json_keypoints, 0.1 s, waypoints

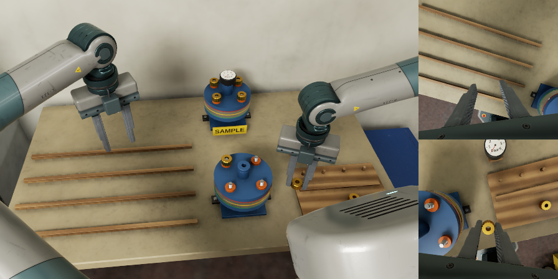R 467 -127 957, 0 0 -100, -45 -89 0, 28. L 586 296 1062, 0 0 -100, 36 -93 0, 50. Camera -33 176 1688, 68 -11 -73, -17 -99 -1
{"right": {"points": [466.4, -127.2, 1077.2, 477.6, -105.8, 957.3, 456.0, -148.6, 957.2]}, "left": {"points": [585.9, 296.6, 1182.1, 598.2, 263.9, 1062.2, 573.4, 329.0, 1062.1]}}

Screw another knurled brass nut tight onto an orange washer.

{"right": {"points": [466.8, -66.2, 1127.2, 467.4, -49.6, 1007.2, 466.4, -83.2, 1007.3]}, "left": {"points": [585.5, 297.0, 1182.5, 597.7, 263.9, 1062.6, 573.7, 329.3, 1062.4]}}
